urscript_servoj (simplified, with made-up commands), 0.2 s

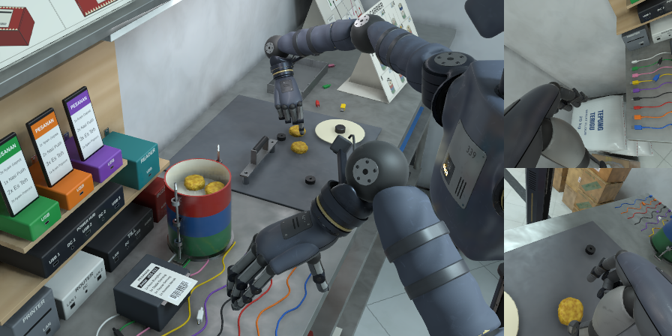R joints 81 78 -117 42 137 -100 -127, 292 -641 98, -26 1 -97, 4 100 0, 40, tips 15 9 124, 15 85 126, 6 43 74, -10 41 66, -22 39 60. L joints 75 61 -42 124 71 -102 50, 475 270 375, 0 0 -100, -100 0 0, 96, tips 15 12 123, 21 -106 124, 4 -106 125, -13 -107 122, -28 -104 102. Torso joints 786. Base. Camera 574 861 973, -8 -82 -56, -100 8 2
right: servoj([1.4070, 1.3657, -2.0410, 0.7322, 2.3927, -1.7408, -2.2221])
right: rq_move(148)
right: set_thumb([0.015, 0.009, 0.124])
right: set_index([0.015, 0.085, 0.126])
right: set_middle([0.006, 0.043, 0.074])
right: set_ring([-0.010, 0.041, 0.066])
right: set_little([-0.022, 0.039, 0.060])
left: servoj([1.3077, 1.0637, -0.7259, 2.1559, 1.2400, -1.7867, 0.8783])
left: rq_move(0)
left: set_thumb([0.015, 0.012, 0.123])
left: set_index([0.021, -0.106, 0.124])
left: set_middle([0.004, -0.106, 0.125])
left: set_ring([-0.013, -0.107, 0.122])
left: set_little([-0.028, -0.104, 0.102])
set_torso([0.786])
set_base([0.000, 0.000, 0.0000])

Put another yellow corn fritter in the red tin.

right: servoj([1.3621, 1.3476, -2.0400, 0.7106, 2.4210, -1.7221, -2.2443])
right: rq_move(147)
right: set_index([0.015, 0.084, 0.126])
right: set_ring([-0.010, 0.040, 0.065])
right: set_little([-0.021, 0.039, 0.060])
left: servoj([1.3083, 1.0623, -0.7267, 2.1552, 1.2391, -1.7873, 0.8784])
